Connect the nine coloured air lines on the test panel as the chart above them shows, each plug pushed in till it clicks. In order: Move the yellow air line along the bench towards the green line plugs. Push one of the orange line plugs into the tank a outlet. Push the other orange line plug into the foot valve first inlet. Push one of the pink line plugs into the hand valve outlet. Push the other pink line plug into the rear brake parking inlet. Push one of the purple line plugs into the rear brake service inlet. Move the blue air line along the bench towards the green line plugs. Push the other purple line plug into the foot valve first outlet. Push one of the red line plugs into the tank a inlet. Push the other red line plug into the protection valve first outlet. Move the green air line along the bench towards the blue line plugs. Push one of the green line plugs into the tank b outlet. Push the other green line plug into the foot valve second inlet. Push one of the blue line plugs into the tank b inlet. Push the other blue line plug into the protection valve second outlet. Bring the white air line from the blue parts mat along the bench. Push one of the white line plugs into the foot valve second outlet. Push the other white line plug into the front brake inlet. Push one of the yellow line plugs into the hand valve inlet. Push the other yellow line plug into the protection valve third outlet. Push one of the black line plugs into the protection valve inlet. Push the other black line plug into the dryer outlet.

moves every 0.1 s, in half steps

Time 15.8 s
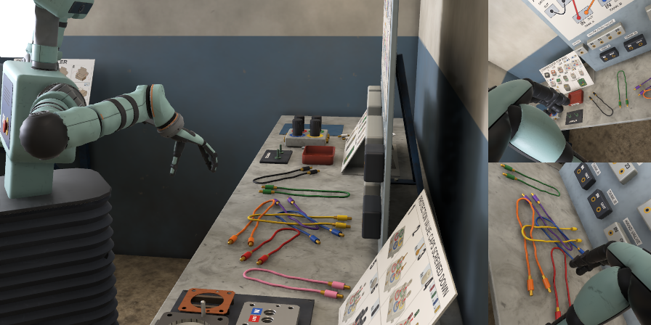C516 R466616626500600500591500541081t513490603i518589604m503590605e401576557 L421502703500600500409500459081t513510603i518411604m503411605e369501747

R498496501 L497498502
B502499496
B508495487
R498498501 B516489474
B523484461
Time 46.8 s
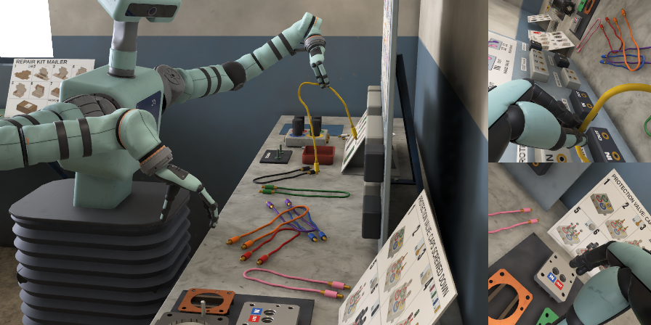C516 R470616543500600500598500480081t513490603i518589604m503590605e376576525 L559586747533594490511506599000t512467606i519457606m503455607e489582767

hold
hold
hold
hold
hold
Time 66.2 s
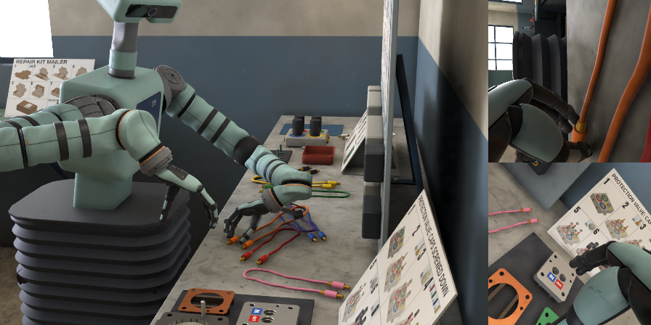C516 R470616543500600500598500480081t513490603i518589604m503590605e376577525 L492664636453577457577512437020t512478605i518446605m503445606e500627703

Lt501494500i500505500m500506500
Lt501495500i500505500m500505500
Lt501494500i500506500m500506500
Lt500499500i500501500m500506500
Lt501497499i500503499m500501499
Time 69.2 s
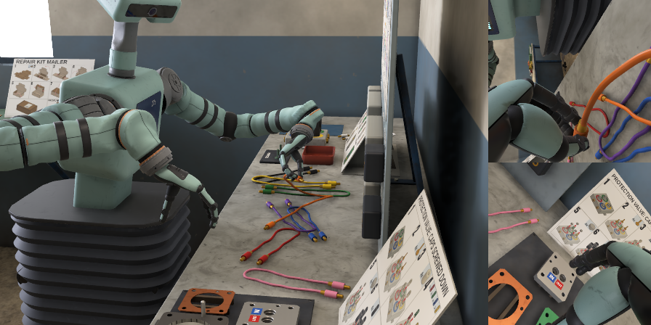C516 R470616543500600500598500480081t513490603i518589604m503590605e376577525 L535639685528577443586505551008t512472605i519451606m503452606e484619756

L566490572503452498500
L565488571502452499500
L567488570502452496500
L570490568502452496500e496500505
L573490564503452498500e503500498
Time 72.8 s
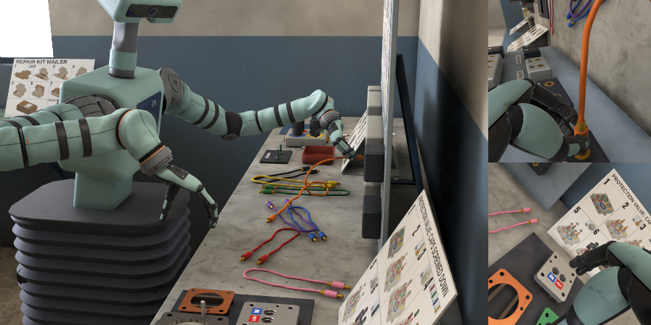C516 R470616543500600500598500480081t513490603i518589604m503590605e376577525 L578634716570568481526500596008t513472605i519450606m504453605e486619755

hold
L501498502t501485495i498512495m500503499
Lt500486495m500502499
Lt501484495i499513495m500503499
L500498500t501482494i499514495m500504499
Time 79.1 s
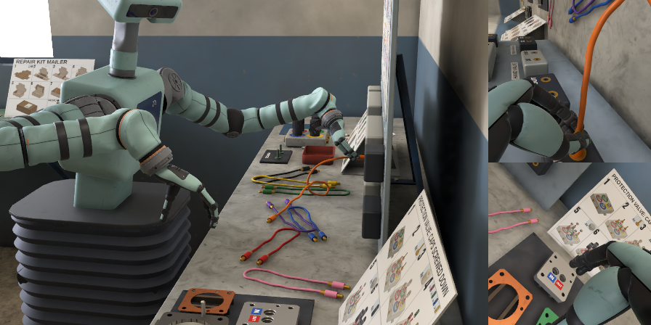C516 R470616543500600500598500480081t513490603i518589604m503590605e376577525 L579635716565575487520500598005t515471605i517454605m504453606e488617755

hold
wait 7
Lt499487496i500507497m500504498
Lt498496498i501499499m500498499
Lt498505500i501491500m500491500
Lt498508500i500489500m500490500
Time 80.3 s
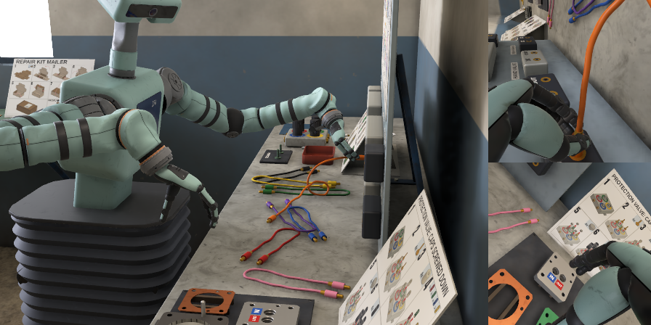C516 R470616543500600500598500480081t513490603i518589604m503590605e376577525 L579635716565575487520500598012t514473605i518450605m503448605e488617755

Lt498509500i500489500m500491500
Li500494500m500496500
Lt499502500i500498500m500499500
hold
L497494502497494499500t500499500
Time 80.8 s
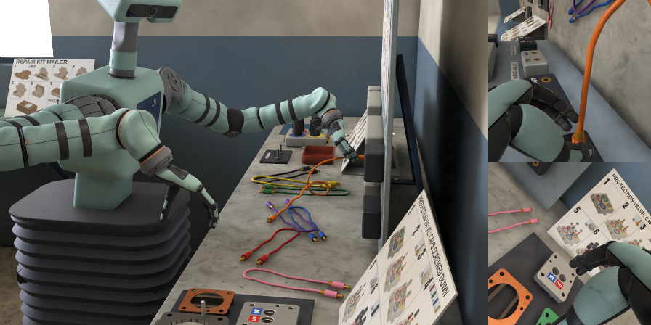C516 R470616543500600500598500480081t513490603i518589604m503590605e376577525 L579635716565575488519500598025t512480605i518442605m503442605e488617755

L493490504496488498500
L482482506493474492500
L472472507487458489500
L463468501482450485500
L458468492480448482500e433544512
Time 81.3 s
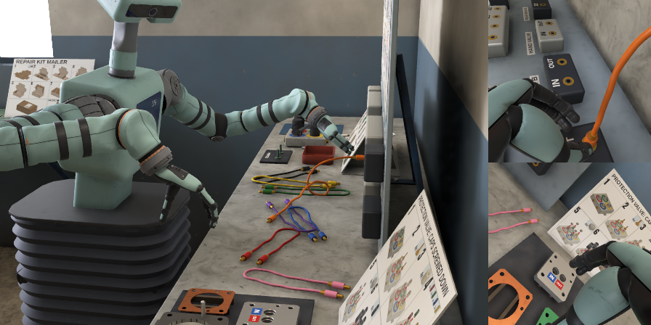C516 R470616543500600500598500480081t513490603i518589604m503590605e376577525 L572629717573568504485511598024t513479605i518442605m503442605e476621762

L456472484482450478500e438564486
L456478477482452474500e443584455
L456484473481456467500e438602423
L455488471479462461500e428606394
L454492474480482458500e421574421
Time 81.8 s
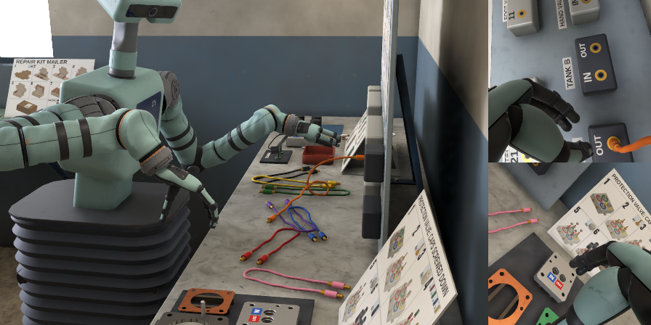C516 R470616543500600500598500480081t513490603i518589604m503590605e376577525 L561624711585548523456538581024t513479605i518442605m503442605e458644747

L455496475481510460500
L456498477483534468500
L456498480488548479500
L458500481491556489500
L462504479493558497500e560278648
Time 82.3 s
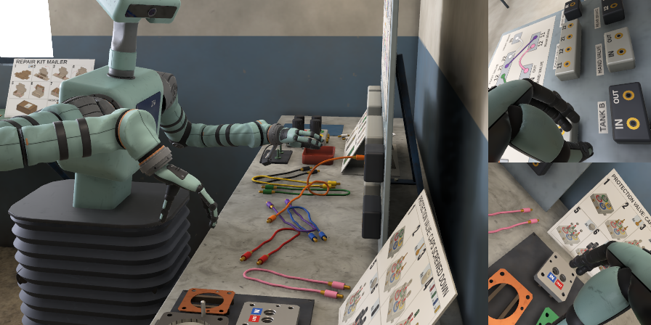C516 R469616543500600500598500480081t513490603i518589604m503590605e376577525 L550622703595530488494554584024t513479605i518442605m503442605e447628769

L463506480497558502500e581284589
L463504480500560504500
L463504480506560506500
L463504480508560505500
L464506479509560504500
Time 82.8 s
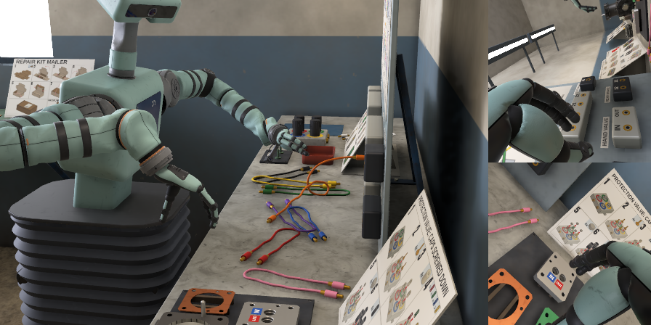C516 R470616543500600500598500480081t513490603i518589604m503590605e376577525 L538625694570533437540554574024t513479605i518442605m503442605e466589779

L466510478512558505500
L469512474515558505500
L470514473515558502500
L472516472516558500500
L473518470518558499500
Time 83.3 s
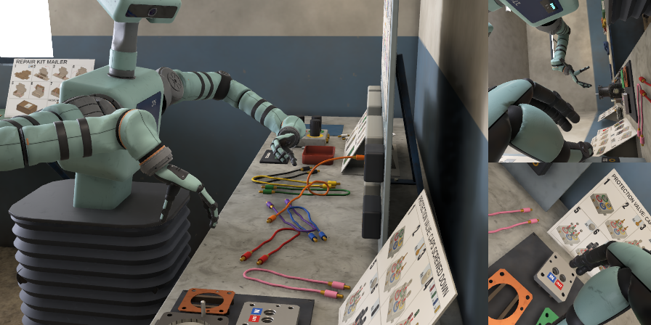C516 R470616543500600500598500480081t513490603i518589604m503590605e376577525 L528630686528544415574547549024t513479605i518442605m503442605e479590773

L474520469519556496500
L475522470519556493500
L477524469520556490500
L480528470519554489500
L483532471518554487500
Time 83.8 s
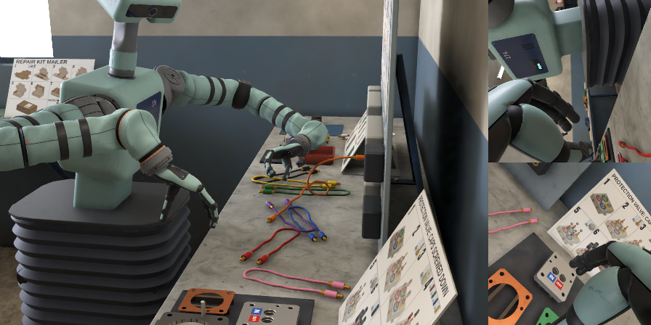C516 R470616543500600500598500480081t513490603i518589604m503590605e376577525 L520638678487559420593536511024t513479605i518442605m503442605e495595759

L484534470518554483500
L486536473517554481500
L488540477516554479500
L493538481512552477500
L496534486509550476500
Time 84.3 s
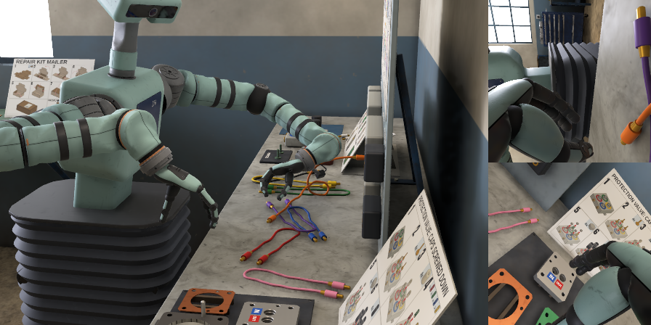C516 R470616543500600500598500480081t513490603i518589604m503590605e376577525 L517650673464573442592519466024t513479605i518442605m503442605e508595739

L496526493507540480500
L497516499505524485500
L498508501502512492500
hold
hold
hold
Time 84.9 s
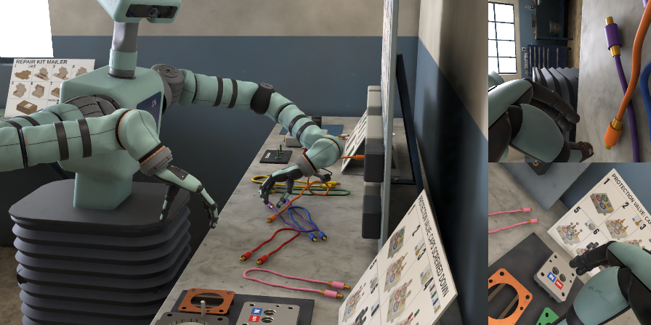C516 R470616543500600500598500480081t513490603i518589604m503590605e376577525 L517654672461578450587512452024t513479605i518442605m503442605e512593732

hold
L495510503
L491522505502502499500
L491528505
L495528503
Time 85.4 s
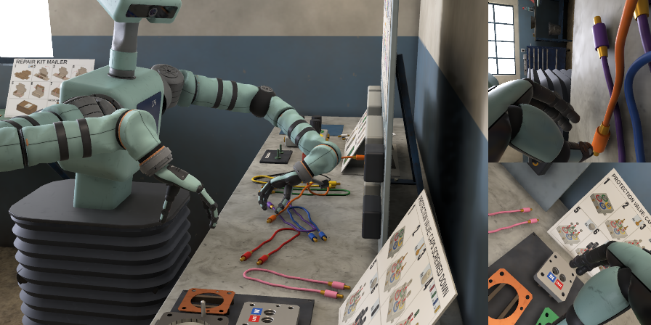C516 R470616543500600500598500480081t513490603i518589604m503590605e376577525 L515658673461578451586512451024t513479605i518442605m503442605e511596732

L500520500
L502512499
L503510501
L503508501
L502506499
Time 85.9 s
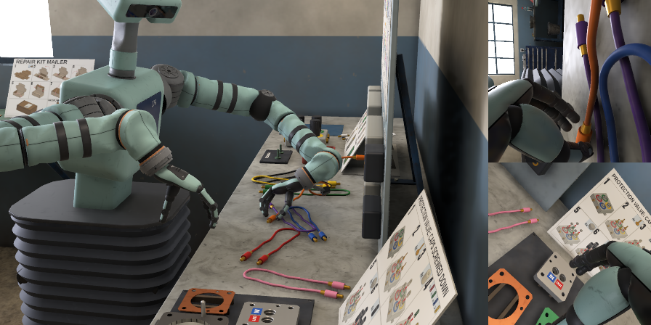C516 R470616543500600500598500480081t513490603i518589604m503590605e376577525 L516663672461578451586512451024t513479605i518442605m503442605e511598729

L500504500
L498502501
hold
L498498501500502500500
hold
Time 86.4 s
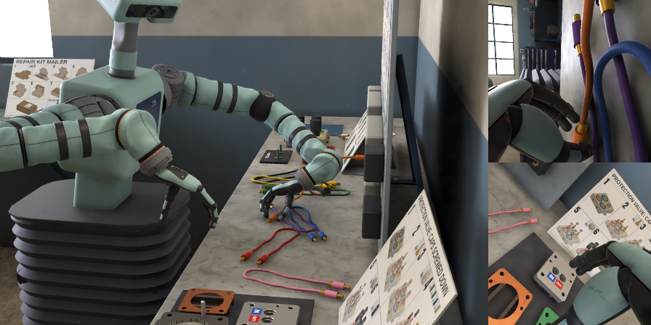C516 R470616543500600500598500480081t513490603i518589604m503590605e376577525 L517664672461578451586512450024t512479605i518442605m503442605e511599729

hold
Lt501500500
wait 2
L498500504
hold
Lt502500500
hold
Lt503500500
Lt502495500i500504500m500505500
L498498501t501495500
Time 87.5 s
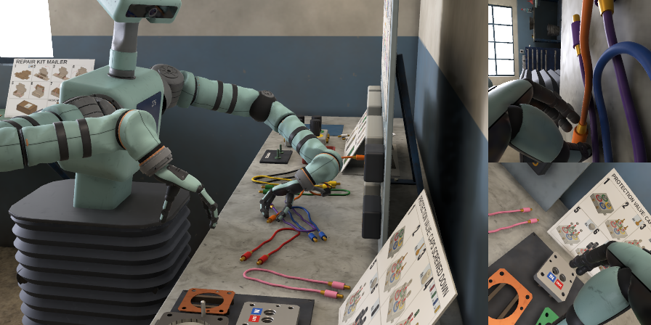C516 R470616543500600500598500480081t513490603i518589604m503590605e376577525 L517664672461578451586512450021t512478605i518444605m503445605e511599729

Lt501495500i500504500m500505500
Lt501495500i500504500m500505500
Lt501495500i500504500m500505500
Lt501495500i500505500m500505500
Lt501500500i500503500m500501500
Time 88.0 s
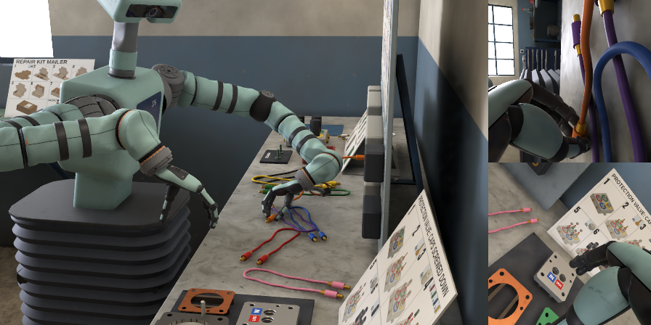C516 R470616543500600500598500480081t513490603i518589604m503590605e376577525 L516664672461578452586512450011t512473605i518449606m503450606e512599728

Lt501493498i500504499m500502499
Lt502485495i499508497m500504498
Lt502480492i499511495m500506497
Lt502484494i499509496
L499496503t502488496i500508497m501504498
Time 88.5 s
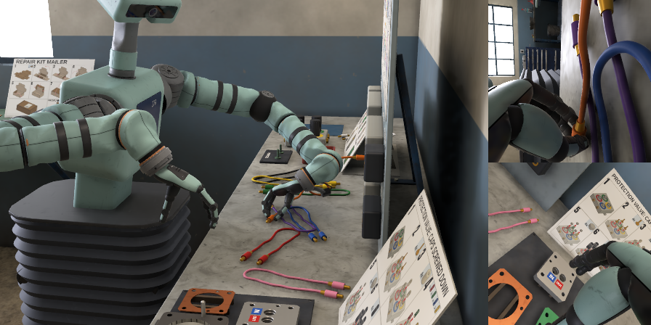C516 R470616543500600500598500480081t513490603i518589604m503590605e376577525 L517664672461578452586513450008t512471604i517449605m503451605e512599728

hold
hold
Lt501488496
hold
hold
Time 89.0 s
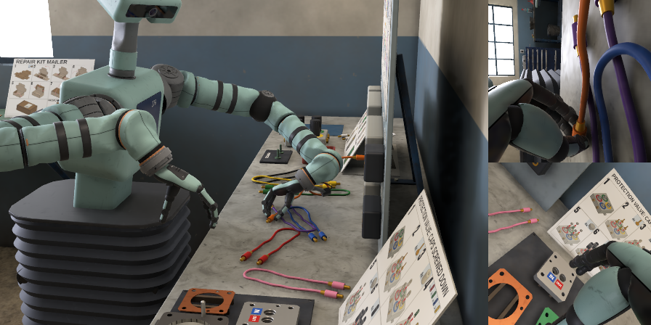C516 R470616543500600500598500480081t513490603i518589604m503590605e376577525 L517664672461578452586512450009t513471604i518449605m504451605e512598728

L497486502499492498500
L498472501499482498500
L500450500499468498500m500505498
L505430497498454497500t501486495i499510496m500506497
L510420494496448498500t501484494i499511496
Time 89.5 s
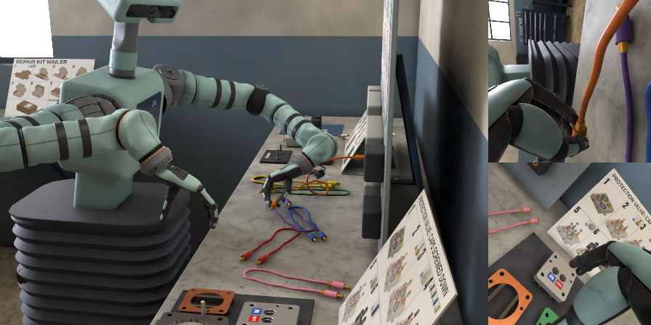C516 R470616543500600500598500480081t513490603i518589604m503590605e376577525 L518652671478579442597509477008t512471604i518449605m504451605e508596740

L516416488497446499500t502483494i499512496m500507497e475474556
L522418482499446498500
L529422478498446497500
L534424475498446497500
L535426472498448497500
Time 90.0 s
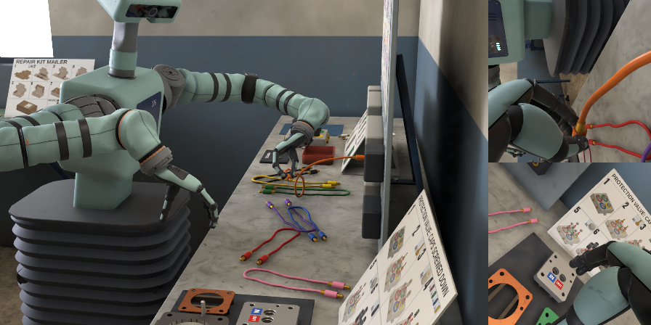C516 R470616543500600500598500480081t513490603i518589604m503590605e376577525 L526633666509579439597507522008t512471604i517450605m503451605e502589752

L538430470498448497500
L542432468498446497500
L543434467501446497500
L545436466501446497500
L550436466500446496500
